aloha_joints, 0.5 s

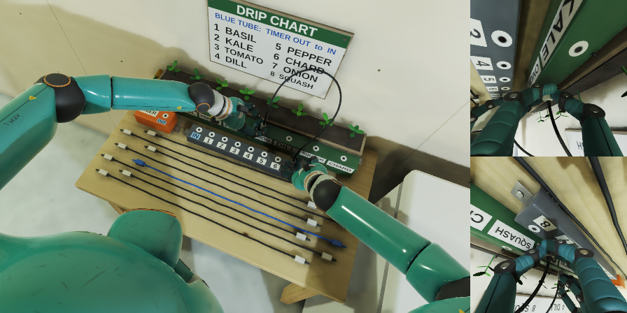R joints 59 59 -80 100 27 -30 -56, 544 -171 775, 60 35 -72, -71 65 -28, 0, tips 0 -10 144, 12 -3 141, -12 18 147. L joints 74 31 -81 67 -100 25 67, 611 -31 801, 41 -58 -70, 90 36 23, 0, tips 0 11 144, 12 4 141, -12 -16 147. Torso joints 479. Base. Camera 91 -140 1567, 45 15 -88, 38 -92 3
[1.293, 0.542, -1.405, 1.176, -1.749, 0.429, 1.177, 0.00, 0.000, 0.011, 0.144, 0.012, 0.004, 0.141, -0.012, -0.016, 0.147, 1.035, 1.032, -1.388, 1.742, 0.476, -0.519, -0.985, 0.00, 0.000, -0.010, 0.144, 0.012, -0.003, 0.141, -0.012, 0.018, 0.147, 0.479, 0.000, 0.000, 0.000]

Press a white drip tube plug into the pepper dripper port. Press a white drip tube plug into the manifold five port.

[1.346, 0.618, -1.431, 1.292, -1.771, 0.473, 1.265, 0.26, 0.000, 0.025, 0.145, 0.012, -0.024, 0.146, -0.012, -0.025, 0.146, 1.066, 1.100, -1.407, 1.837, 0.517, -0.562, -0.997, 0.26, 0.000, -0.026, 0.146, 0.012, 0.024, 0.147, -0.012, 0.025, 0.147, 0.480, 0.000, 0.000, 0.000]
